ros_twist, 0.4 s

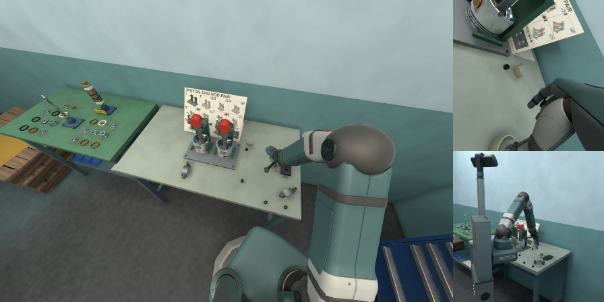R 510 316 107, 24 -15 -96, 57 82 2, 47, tips 16 4 124, 15 89 126, 6 43 74. Base. Head 40 55. Camera -5 219 841, 44 37 -82, 64 -77 0

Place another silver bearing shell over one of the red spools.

twist: {linear: {x: 0.059, y: -0.075, z: -0.043}, angular: {x: 0.05, y: 0.11, z: -0.30}}
gripper: {position: 0.047}
thumb: {thumb_x: 0.000, thumb_y: 0.000, thumb_z: 0.000}
index: {index_x: 0.000, index_y: 0.000, index_z: 0.000}
middle: {middle_x: 0.000, middle_y: 0.000, middle_z: 0.000}
cmd_vel: {linear: {x: 0.000, y: 0.000}, angular: {z: 0.000}}
head: {pan: 0.00, tilt: 0.00}
